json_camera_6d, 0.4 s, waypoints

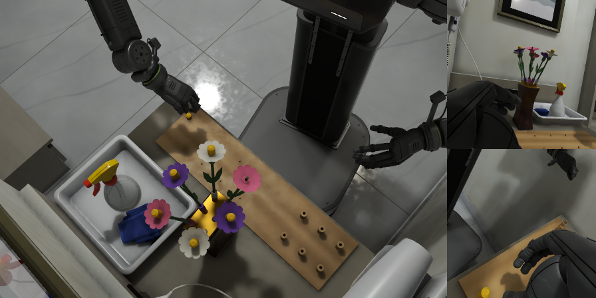R -98 -113 1208, 8 40 91, 91 34 -22, 29, tips 13 18 104, 19 60 105, 5 60 105, -8 34 55, -18 33 50. L 316 -20 1055, -79 -10 61, 55 -55 62, 81, tips 13 11 103, 17 -89 104, 3 -90 106, -11 -90 102, -24 -88 86. Base. Camera 1912, -6 -38 -92
{"right": {"position": [-0.098, -0.113, 1.208], "rotation": [0.403, -0.851, 0.337, 0.912, 0.343, -0.225], "gripper": 0.029, "thumb": [0.013, 0.018, 0.104], "index": [0.019, 0.060, 0.105], "middle": [0.005, 0.060, 0.105], "ring": [-0.008, 0.034, 0.055], "little": [-0.018, 0.033, 0.050]}, "left": {"position": [0.316, -0.020, 1.055], "rotation": [-0.272, -0.826, -0.494, 0.551, -0.555, 0.624], "gripper": 0.081, "thumb": [0.013, 0.011, 0.103], "index": [0.017, -0.089, 0.104], "middle": [0.003, -0.090, 0.106], "ring": [-0.011, -0.090, 0.102], "little": [-0.024, -0.088, 0.086]}, "base": [0.000, 0.000, 0.000]}

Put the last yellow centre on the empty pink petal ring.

{"right": {"position": [-0.096, -0.093, 1.277], "rotation": [0.394, -0.858, 0.330, 0.917, 0.342, -0.206], "gripper": 0.029, "thumb": [0.013, 0.018, 0.104], "index": [0.019, 0.059, 0.105], "middle": [0.005, 0.060, 0.104], "ring": [-0.008, 0.034, 0.056], "little": [-0.017, 0.033, 0.050]}, "left": {"position": [0.316, -0.019, 1.055], "rotation": [-0.270, -0.825, -0.496, 0.550, -0.555, 0.624], "gripper": 0.081, "thumb": [0.013, 0.011, 0.103], "index": [0.017, -0.089, 0.104], "middle": [0.003, -0.090, 0.106], "ring": [-0.011, -0.090, 0.103], "little": [-0.024, -0.088, 0.086]}, "base": [0.000, 0.000, 0.000]}
